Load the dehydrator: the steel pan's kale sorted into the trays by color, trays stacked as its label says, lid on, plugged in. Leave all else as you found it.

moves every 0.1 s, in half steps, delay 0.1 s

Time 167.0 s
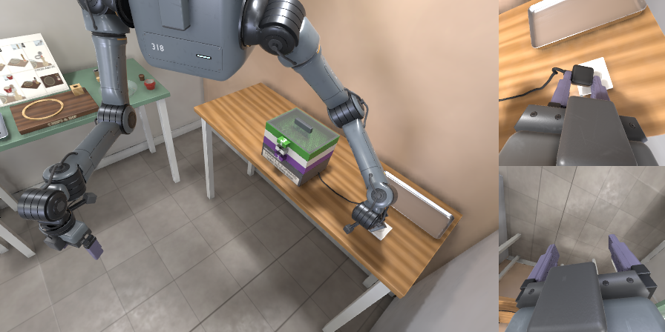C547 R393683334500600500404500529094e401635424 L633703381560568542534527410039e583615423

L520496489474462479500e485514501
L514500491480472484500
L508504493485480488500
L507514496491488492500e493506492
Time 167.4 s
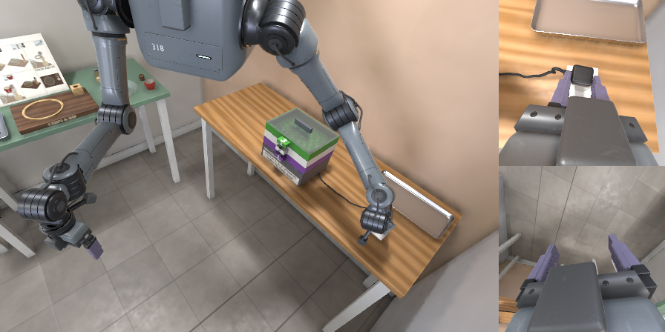C547 R393683334500600500404500529094e401636424 L637703379558567546560503420039e579618423

L506522498494494496500
L500518500
hold
hold
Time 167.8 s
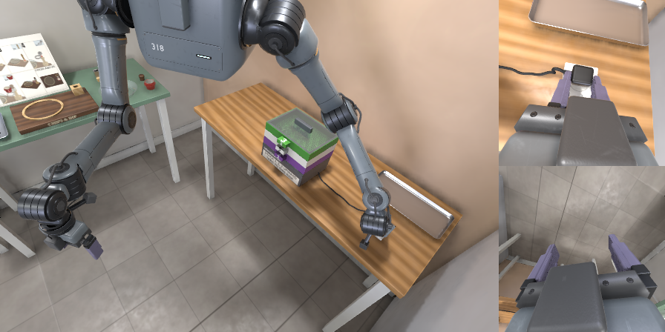C547 R393683334500600500404500529094e401635424 L638706379558567546563500422039e579619422

hold
L499508498
L499514498500498500500
L499514498
L499514498
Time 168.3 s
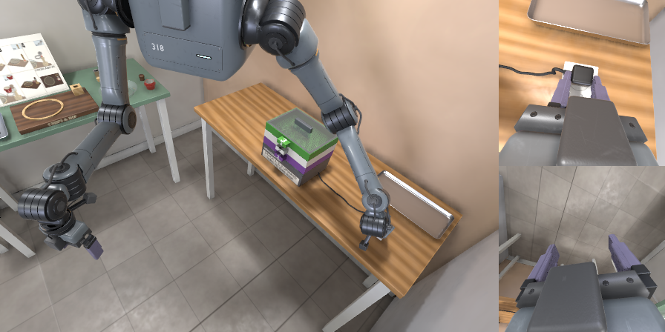C547 R393683334500600500404500529094e401635424 L638708379558567547563500422039e579619420

L500514500
L497516499
hold
hold
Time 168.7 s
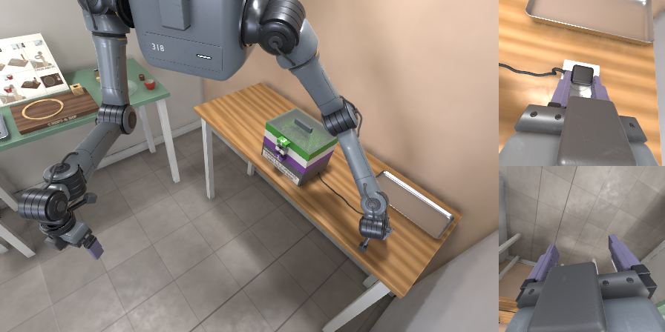C547 R393683334500600500404500529094e401635424 L638711379558566547563500423039e578620418

L497504499
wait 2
L497512499
L497522499
L497524499497502503500
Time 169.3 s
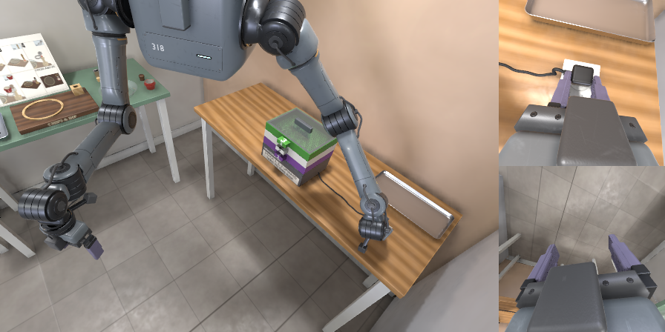C547 R393683334500600500404500529094e401635424 L638711379558566548563500423039e578620417

L497524499494502506500
L497530499
L496532499491502505500
L496536499
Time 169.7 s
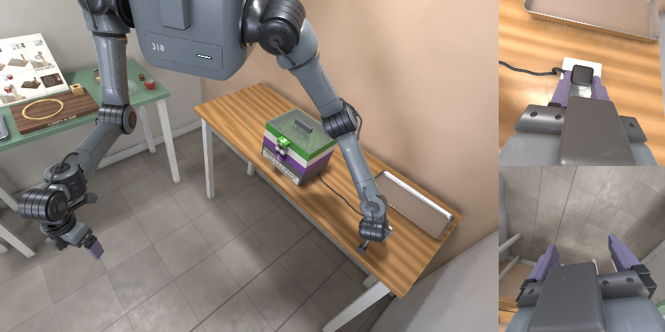C547 R393683334500600500404500529094e401635424 L638713379557567548564502423039e577620415

L496538499491502505500
R496498499 L496502499500500500500
hold
L496502499
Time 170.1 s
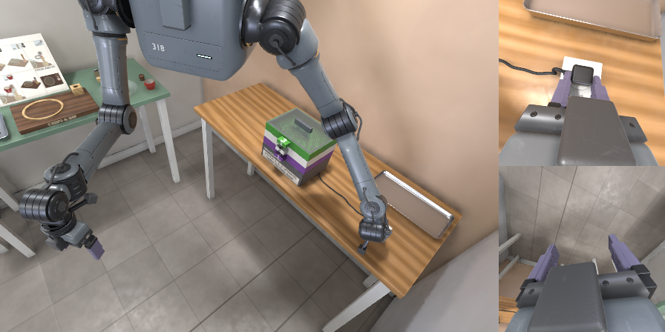C547 R393683334500600500404500529094e401636424 L638714379557567548564502423039e577621415

hold
hold
hold
L496502499498500501500
L496502499496502499500
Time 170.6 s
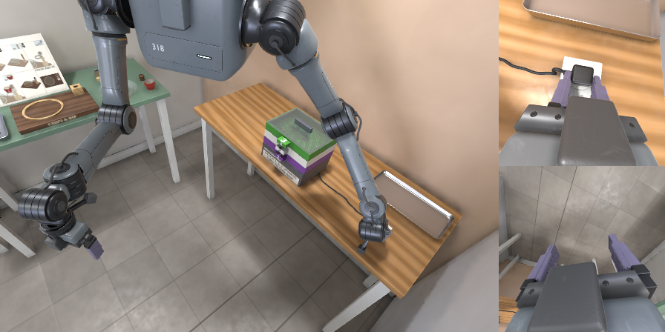C547 R393683334500600500404500529094e401636424 L638714379557567548564502423039e577620415

hold
L496500499497500499500
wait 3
L496502499500500500519
hold
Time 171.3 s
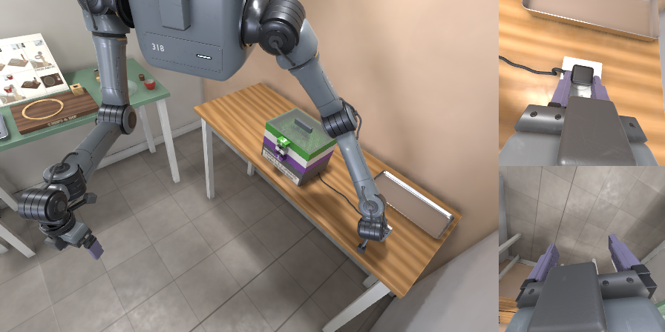C547 R393683334500600500404500529094e401635424 L638714379558567547563500422039e577620417

hold
hold
hold
hold
L499498498
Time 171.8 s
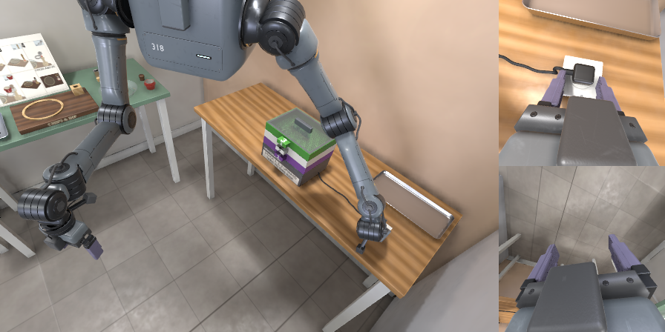C547 R393683334500600500404500529094e401635424 L637714379558567547563500422058e577620417

L491486491
L479472482
L468450473
L463430470
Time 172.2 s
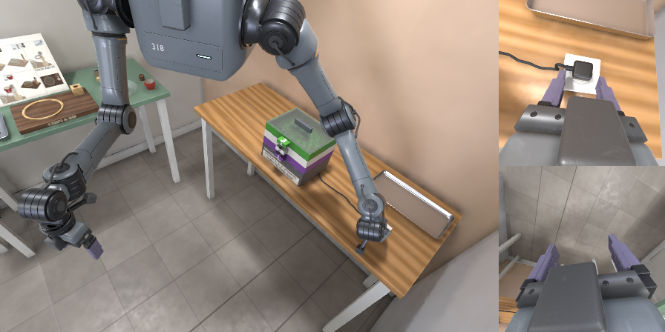C547 R393683334500600500404500529094e401635424 L634709376557567547563500422058e577621418

L470422474
L480426484
L489442491
L492462496
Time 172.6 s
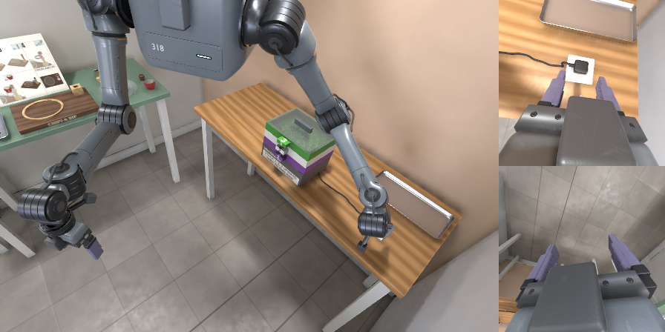C547 R393683334500600500404500529094e401635424 L628692371558567546563500422058e574623425

L496482499
hold
hold
L501500497
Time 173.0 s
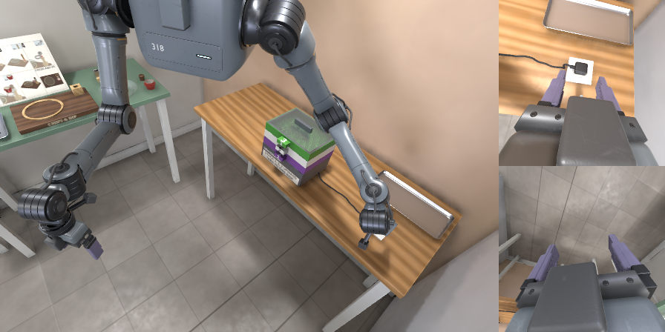C547 R393683334500600500404500529094e401635424 L628690371557567547563500422058e574623426

hold
L500500500
hold
hold
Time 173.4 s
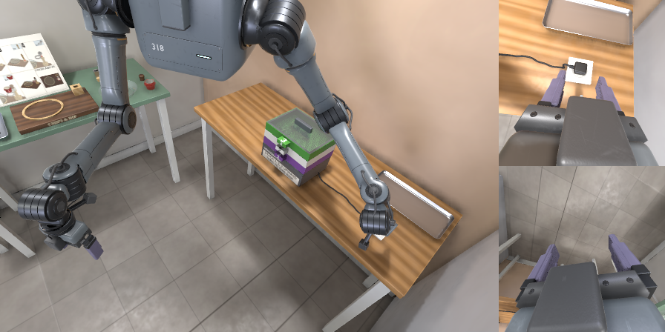C547 R393683334500600500404500529094e401635424 L628690371557567547563500422058e574623426

hold
hold
hold
hold
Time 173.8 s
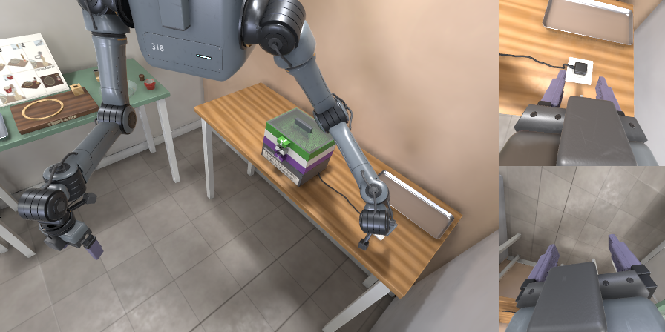C547 R393683334500600500404500529094e401635424 L628690371557567547563500422058e574623426

hold
hold
hold
hold
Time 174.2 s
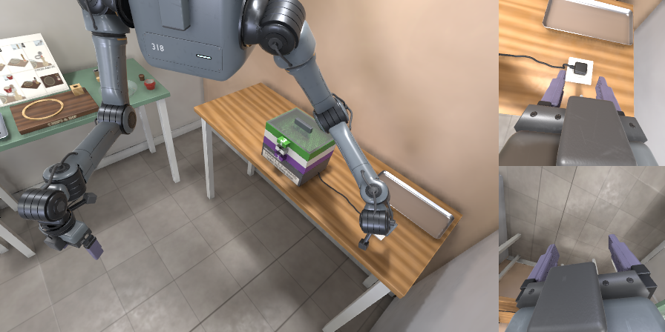C547 R393683334500600500404500529094e401635424 L628690371557567547563500422058e574623426

done
